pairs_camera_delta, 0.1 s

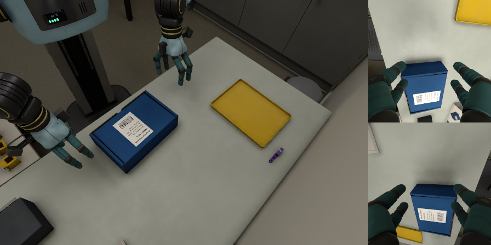R -292 70 607, 19 54 82, -71 -51 49, 81, tips 19 -48 131, 19 49 131, -19 49 131, -19 -49 131. L -36 -163 763, 0 70 71, 75 47 -46, 81, tips 18 49 131, 19 -48 131, -19 -48 131, -19 48 131. Base. Camera 739, 6 -51 -86

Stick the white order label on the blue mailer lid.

done
